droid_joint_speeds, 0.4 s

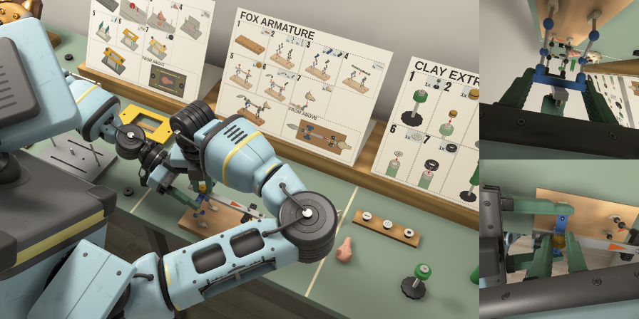R joints 130 48 -90 123 -81 92 52, 422 -188 144, 0 0 -100, 40 -92 0, 19. L joints 129 10 -115 105 -6 -4 100, 422 -187 118, 2 -91 -41, 100 2 0, 67. Torso joints 362. Base. Camera -91 -595 991, 56 33 -76, 48 -88 -3

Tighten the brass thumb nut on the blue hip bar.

[0.10, -0.01, -0.14, 0.00, 0.03, -0.09, 1.89, 0.88, -0.02, 0.00, 0.00, 0.00, -0.01, 0.00, 0.00, 0.48, 0.005, 0.000, 0.000, 0.000]
